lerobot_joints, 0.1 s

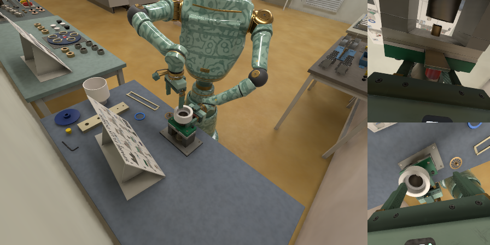R joints 103 19 -107 80 126 -91 129, 529 -88 259, 1 0 -100, -68 -73 -1, 104. L joints 66 11 -123 77 107 75 115, 542 -33 134, 86 -50 0, 50 86 0, 56. Torso joints 367. Base. Camera 1162 80 792, -68 -12 -73, -25 97 7
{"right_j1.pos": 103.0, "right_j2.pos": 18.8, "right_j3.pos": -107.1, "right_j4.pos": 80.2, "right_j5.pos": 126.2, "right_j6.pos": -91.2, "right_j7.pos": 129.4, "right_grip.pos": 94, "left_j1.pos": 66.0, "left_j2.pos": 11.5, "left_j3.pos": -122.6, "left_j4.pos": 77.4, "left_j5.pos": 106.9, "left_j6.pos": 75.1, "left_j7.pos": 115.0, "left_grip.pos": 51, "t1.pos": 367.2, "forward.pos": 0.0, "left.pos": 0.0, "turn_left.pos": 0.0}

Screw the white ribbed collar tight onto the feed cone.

{"right_j1.pos": 100.8, "right_j2.pos": 28.9, "right_j3.pos": -107.9, "right_j4.pos": 88.7, "right_j5.pos": 121.1, "right_j6.pos": -88.8, "right_j7.pos": 125.0, "right_grip.pos": 58, "left_j1.pos": 66.0, "left_j2.pos": 11.5, "left_j3.pos": -122.6, "left_j4.pos": 77.4, "left_j5.pos": 107.0, "left_j6.pos": 75.1, "left_j7.pos": 115.0, "left_grip.pos": 50, "t1.pos": 367.0, "forward.pos": -0.2, "left.pos": 0.1, "turn_left.pos": 0.0}
